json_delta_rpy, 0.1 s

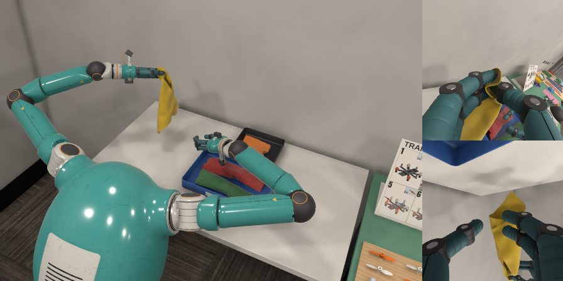R 483 -94 163, 46 79 -41, -86 51 0, 24, tips 0 -21 146, 12 20 147, -12 20 147. L 546 128 359, 62 -77 -14, -63 -59 50, 0, tips 0 3 146, 12 -3 147, -12 -4 147. Base. Camera -632 -590 1163, 71 29 -64, 42 -91 5

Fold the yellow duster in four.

{"left": {"position": {"x": 0.0, "y": -0.1, "z": 0.3}, "rotation": {"roll": -0.8, "pitch": -1.0, "yaw": -0.2}}}
